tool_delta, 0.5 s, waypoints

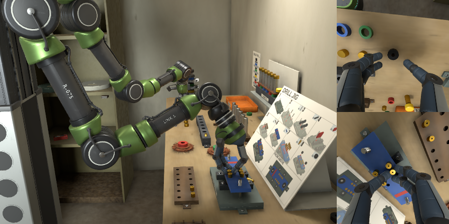R 171 450 866, 1 100 0, -88 0 47, 3, tips 0 -12 146, 12 12 147, -12 3 145. L 61 473 1645, 1 100 0, 0 0 100, 45, tips 0 32 145, 12 -31 147, -12 -31 147. Base. Camera 531, -1 29 96, 100 4 0

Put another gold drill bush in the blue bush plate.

R500500500500500500516t500493500i500506499m500514501 L500500500500500500501t500500500i500500500m500500500 B500500500
